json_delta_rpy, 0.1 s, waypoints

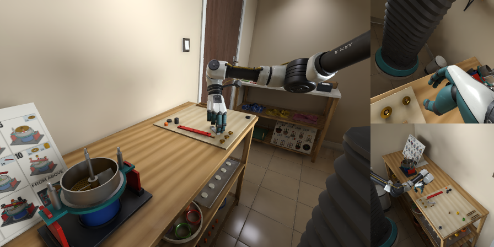R 338 -490 101, -1 0 -100, -12 99 0, 35, tips 15 21 124, 24 72 125, 6 72 126, -10 40 66, -22 39 59. Base. Camera 416 199 425, 8 -91 -41, -99 -10 2

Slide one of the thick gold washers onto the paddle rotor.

{"arm": {"position": {"x": -25.3, "y": -28.7, "z": -30.0}, "rotation": {"roll": -0.5, "pitch": -0.2, "yaw": 3.6}, "thumb": {"thumb_x": 0.1, "thumb_y": -0.2, "thumb_z": 0.0}, "index": {"index_x": -0.1, "index_y": -0.6, "index_z": 0.0}, "middle": {"middle_x": 0.0, "middle_y": 0.1, "middle_z": 0.0}, "ring": {"ring_x": -0.1, "ring_y": 0.0, "ring_z": -0.5}, "little": {"little_x": 0.3, "little_y": 0.0, "little_z": 0.0}}, "base": {"forward": -0.1, "left": 0.0, "turn_left": 0.0}}
